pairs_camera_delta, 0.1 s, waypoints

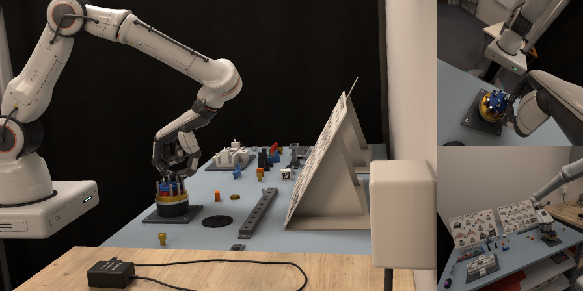R -110 89 1364, 4 98 17, -91 -3 42, 0, tips 25 54 155, 26 77 157, 9 64 90, -15 61 81, -32 59 73. Base. Camera 424, -9 -98 -19

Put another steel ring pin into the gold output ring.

position x=+2 y=+0 z=+0 rotation rx=+0.5 ry=-0.1 rz=+0.1 grip=+1 thumb thumb_x=+1 thumb_y=+4 thumb_z=-1 index index_x=+1 index_y=-4 index_z=-2 middle middle_x=+0 middle_y=+0 middle_z=+0 ring ring_x=+0 ring_y=+0 ring_z=+0 little little_x=+1 little_y=+0 little_z=-1 | base forward=+0 left=+0 turn_left=+0.0
